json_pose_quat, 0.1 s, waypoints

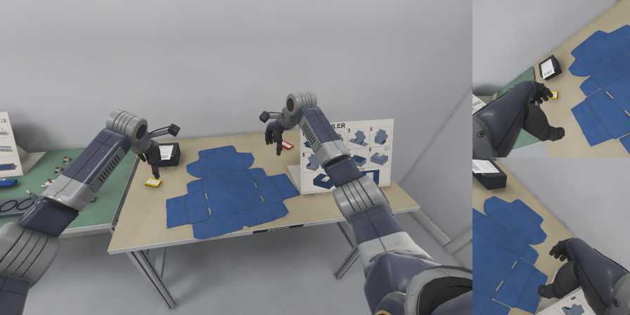R 695 -330 1075, -9 0 -100, 100 3 -9, 70, tips 15 5 124, 21 89 126, 4 90 125, -12 90 122, -28 92 108. L 681 107 1077, -9 0 -100, -100 -3 9, 70, tips 15 -5 124, 21 -89 125, 4 -89 125, -12 -90 122, -28 -92 108. Base. Camera 121 -27 1530, 75 -20 -63, -26 -97 0
{"right": {"position": [0.695, -0.330, 1.075], "rotation": [0.032, -0.695, -0.718, 0.031], "gripper": 0.070, "thumb": [0.015, 0.005, 0.124], "index": [0.021, 0.089, 0.126], "middle": [0.004, 0.090, 0.125], "ring": [-0.012, 0.090, 0.122], "little": [-0.028, 0.092, 0.108]}, "left": {"position": [0.681, 0.107, 1.077], "rotation": [0.029, 0.718, -0.694, -0.033], "gripper": 0.070, "thumb": [0.015, -0.005, 0.124], "index": [0.021, -0.089, 0.125], "middle": [0.004, -0.089, 0.125], "ring": [-0.012, -0.090, 0.122], "little": [-0.028, -0.092, 0.108]}, "base": [0.000, 0.000, 0.000]}

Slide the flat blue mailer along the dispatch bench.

{"right": {"position": [0.695, -0.328, 1.076], "rotation": [0.028, -0.696, -0.717, 0.028], "thumb": [0.015, 0.004, 0.124], "middle": [0.004, 0.089, 0.125], "ring": [-0.013, 0.090, 0.122], "little": [-0.027, 0.091, 0.109]}, "left": {"position": [0.681, 0.109, 1.077], "rotation": [0.030, 0.717, -0.696, -0.030], "thumb": [0.015, -0.004, 0.124], "ring": [-0.013, -0.091, 0.122], "little": [-0.027, -0.091, 0.109]}, "base": [0.017, -0.039, 0.000]}
